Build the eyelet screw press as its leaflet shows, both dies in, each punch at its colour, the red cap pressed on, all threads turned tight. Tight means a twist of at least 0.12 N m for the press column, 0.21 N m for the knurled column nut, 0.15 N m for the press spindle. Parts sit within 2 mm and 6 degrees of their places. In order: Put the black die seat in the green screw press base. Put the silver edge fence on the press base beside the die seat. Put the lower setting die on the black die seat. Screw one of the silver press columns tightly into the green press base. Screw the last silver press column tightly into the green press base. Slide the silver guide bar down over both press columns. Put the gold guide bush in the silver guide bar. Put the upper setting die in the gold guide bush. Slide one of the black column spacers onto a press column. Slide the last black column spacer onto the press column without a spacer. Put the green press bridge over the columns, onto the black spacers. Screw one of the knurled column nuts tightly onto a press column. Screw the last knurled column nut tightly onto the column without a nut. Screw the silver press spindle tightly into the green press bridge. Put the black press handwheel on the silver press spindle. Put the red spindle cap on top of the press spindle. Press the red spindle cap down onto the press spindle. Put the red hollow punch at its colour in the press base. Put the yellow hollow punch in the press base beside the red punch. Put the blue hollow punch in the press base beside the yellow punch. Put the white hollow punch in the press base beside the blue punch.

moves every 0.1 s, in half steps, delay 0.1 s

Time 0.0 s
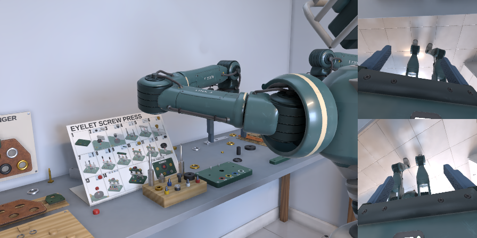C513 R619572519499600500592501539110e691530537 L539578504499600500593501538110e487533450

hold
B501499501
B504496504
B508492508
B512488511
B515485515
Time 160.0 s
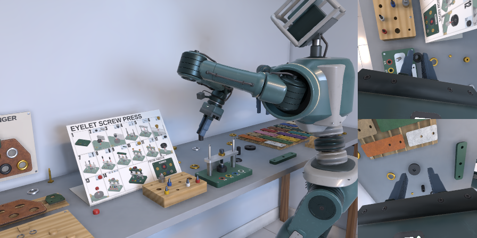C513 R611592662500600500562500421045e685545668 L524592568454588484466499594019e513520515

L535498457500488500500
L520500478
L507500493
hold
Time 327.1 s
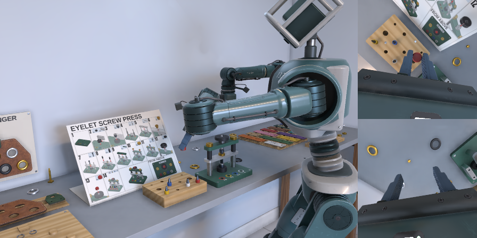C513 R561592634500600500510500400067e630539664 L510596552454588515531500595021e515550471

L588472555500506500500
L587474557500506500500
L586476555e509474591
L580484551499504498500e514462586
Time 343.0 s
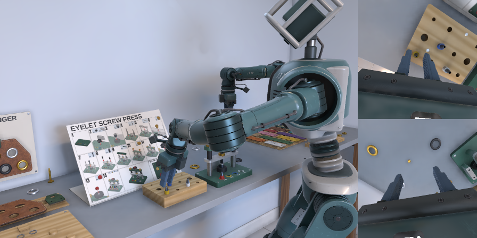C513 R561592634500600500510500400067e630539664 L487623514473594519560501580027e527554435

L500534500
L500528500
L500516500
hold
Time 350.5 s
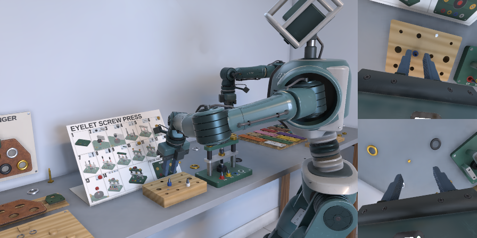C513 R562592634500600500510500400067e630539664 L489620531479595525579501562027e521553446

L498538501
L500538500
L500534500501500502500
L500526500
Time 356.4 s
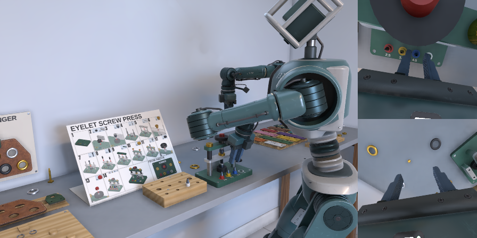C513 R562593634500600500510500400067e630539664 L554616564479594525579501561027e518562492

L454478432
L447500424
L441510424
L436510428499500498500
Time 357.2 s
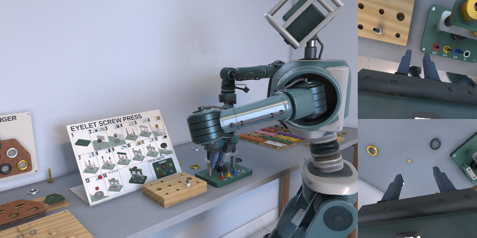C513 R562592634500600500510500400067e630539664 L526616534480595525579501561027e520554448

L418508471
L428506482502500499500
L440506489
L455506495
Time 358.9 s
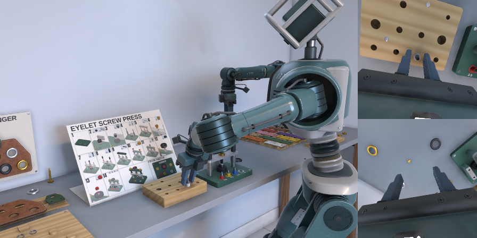C513 R561592634500600500510500400067e630539664 L506628529479594525579501561027e523558443

hold
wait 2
L500500500500498500473
hold
L500500500500500500500
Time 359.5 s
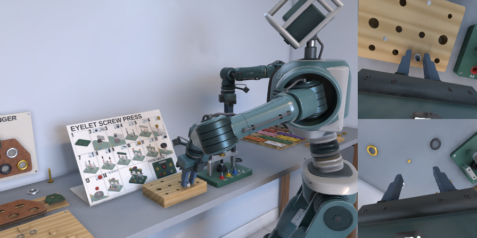C513 R561592634500600500510500400067e630539664 L506629529479594525579501562018e523558443

hold
hold
hold
L500488500
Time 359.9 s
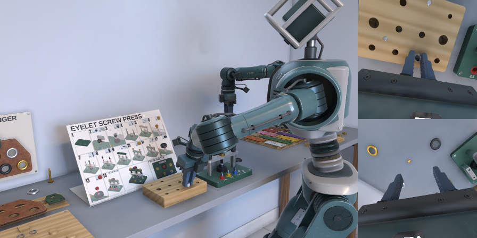C513 R561592634500600500510500400067e630539664 L506629529479594525579501562015e523558443

L500468500
L512450505500502500500
L533442511500506500500
L561454521500508500500
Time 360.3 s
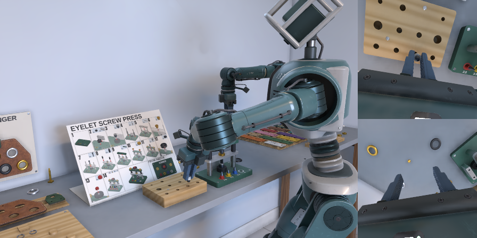C513 R561592634500600500510500400067e630539664 L509619530479594526580501560015e523554442

L585476531500508500500
L599494537499510498500
L602502540499510498500e479512561
L599502545500510500500
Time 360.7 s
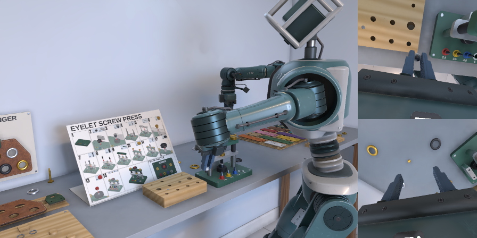C513 R561592634500600500510500400067e630539664 L529616538481594527584501554015e519555451

L595500552500512500500
L589502559499512498500
L583502567499512498500
L577502575500512500500
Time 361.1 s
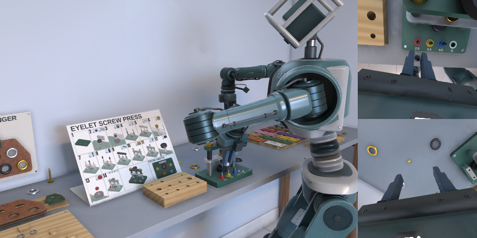C513 R561593634500600500510500400067e630539664 L549617551484594529588501547015e516560473

L567502584500510500500
L556512581500508500500
L543528571500508500500
L526542551500506500500
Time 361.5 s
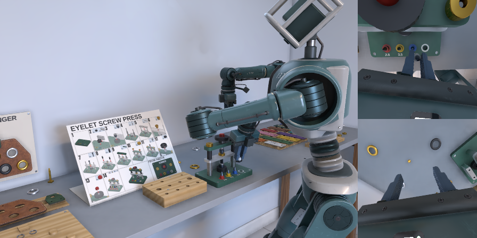C513 R562593634500600500510500400067e630539664 L562620569485595529591501541015e520564496

L510548526502504499500
L504538507
L500518500
hold
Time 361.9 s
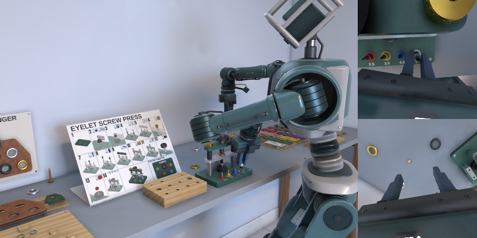C513 R561592634500600500510500400067e630539664 L563627572486594530592501539015e522568499

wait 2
L500502500
L500506500
L500510500
L499512502
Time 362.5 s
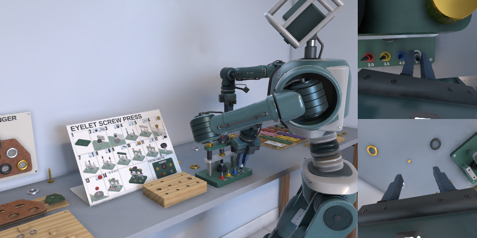C513 R561592634500600500510500400067e630539664 L563628572486594530592501539015e522569499

L499512502
L500510500
L500510500
L500512500
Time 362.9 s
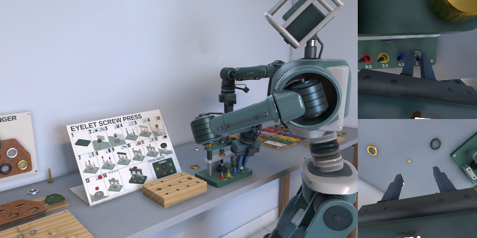C513 R561592634500600500510500400067e630539664 L563631572486594530592501539015e522570499

L500512500
L500510500
hold
hold
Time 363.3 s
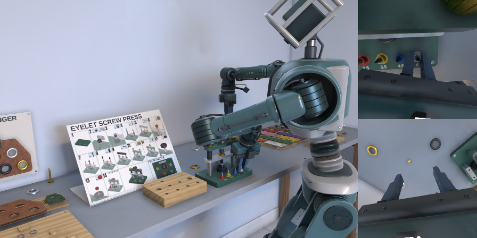C513 R562592634500600500510500400067e630539664 L563633572486594530592501539015e523571499

L500502500500500500510
hold
hold
hold
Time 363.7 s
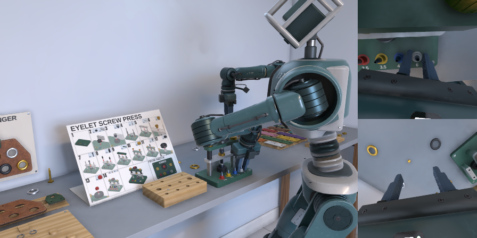C513 R562592634500600500510500400067e630539664 L563633572486594530592501539025e523571499

L498494501
L500474500
L499452498
L496432493498496501500
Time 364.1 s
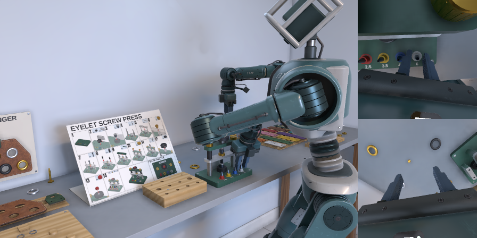C513 R561592634500600500510500400067e630539664 L563627572486594530592501539025e522568499

L490424482496494499500e484466490
L479430458495492497500
L466444435495490497500
L456460419493488496500
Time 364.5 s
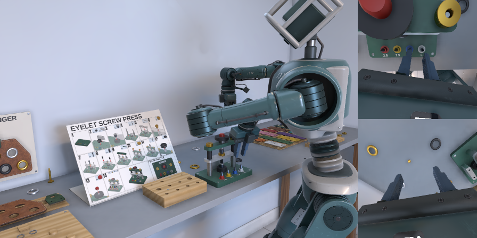C513 R561592634500600500510500400067e630539664 L557611561486596526589501546025e517560492

L455472413493488496500
L454478412493486496500
L454478412492486494500
L455478413492486494500
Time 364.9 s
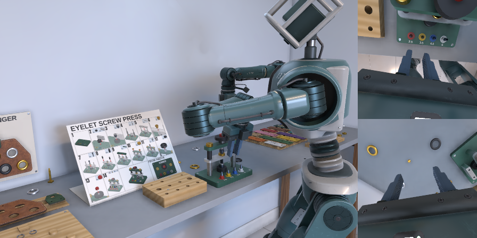C513 R561592634500600500510500400067e630539664 L547606542487597519584500555025e515554470

L455478413493486496500
L457480413491486497500
L455478413492486494500
L455478413492486494500
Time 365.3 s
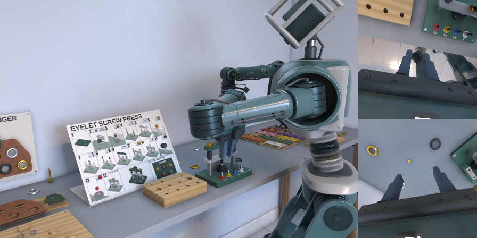C513 R561593634500600500510500400067e630539664 L538602525489599513578500562025e521549446

L454478412492484494500
L455478413492484494500
L453478414494486494500
L453478414494486494500
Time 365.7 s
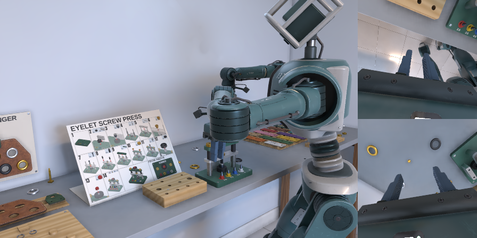C513 R561592634500600500510500400067e630539664 L528597505493600507571500570025e533545426

L453478414494486494500
L455478413494488495500
L456480417494490495500
L458482425494490495500
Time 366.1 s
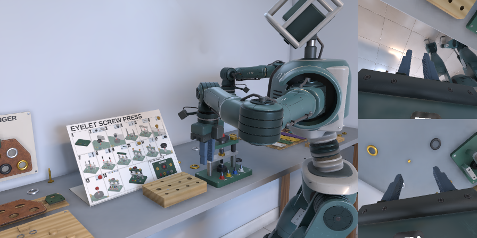C513 R562592634500600500510500400067e630539664 L519592486497600503564499577025e546544414

L463488434495492497500
L473504447495494497500
L482514462498494499500
L490510482
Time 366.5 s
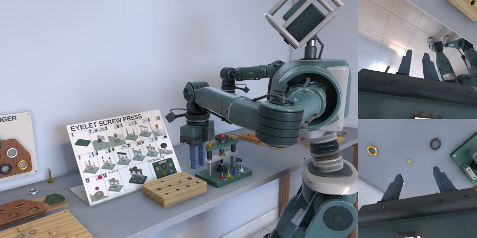C513 R561592634500600500510500400067e630539664 L513592474500600500560500580025e552543410

hold
hold
L500500500
hold
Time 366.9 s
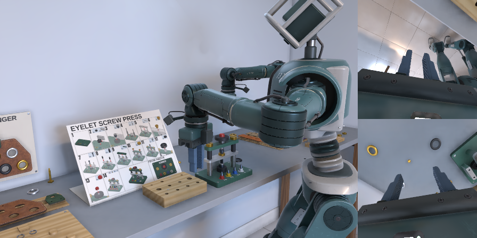C513 R561592634500600500510500400067e630539664 L512592473499600500560500580025e553543410

hold
hold
hold
hold
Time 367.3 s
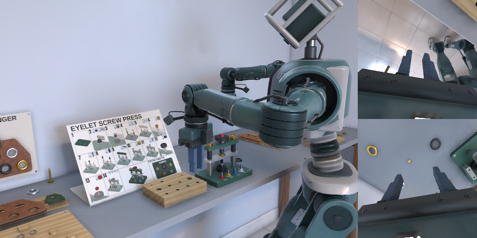C513 R561592634500600500510500400067e630539664 L512592473499600500560500580025e553543410

hold
hold
hold
hold
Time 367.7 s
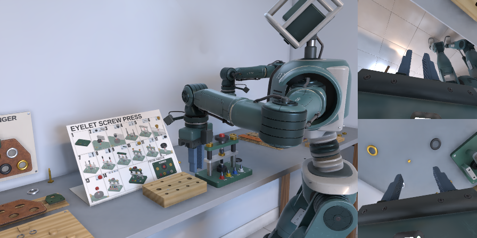C513 R561592634500600500510500400067e630539664 L512592473499600500560500580025e553543410

done
